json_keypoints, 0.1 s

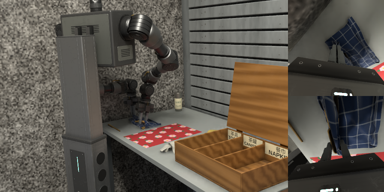R 392 -1 36, -19 8 -98, 88 -42 -21, 27. L 483 141 51, 6 0 -100, 17 -99 1, 2. Base. Camera -1256 -1229 639, 79 58 -21, 58 -81 -6
{"right": {"points": [414.6, -11.3, 152.8, 370.8, 8.9, 40.4, 412.4, -11.0, 30.6]}, "left": {"points": [475.7, 140.6, 170.8, 484.5, 130.2, 51.1, 480.8, 152.0, 51.0]}, "base": [0.0, 0.0, 0.000]}

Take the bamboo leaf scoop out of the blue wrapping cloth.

{"right": {"points": [411.0, -16.0, 153.7, 378.9, -1.8, 38.5, 396.5, -10.2, 34.3]}, "left": {"points": [476.4, 141.7, 175.7, 485.2, 132.5, 55.9, 481.8, 152.2, 55.8]}, "base": [-0.1, 0.0, 0.000]}
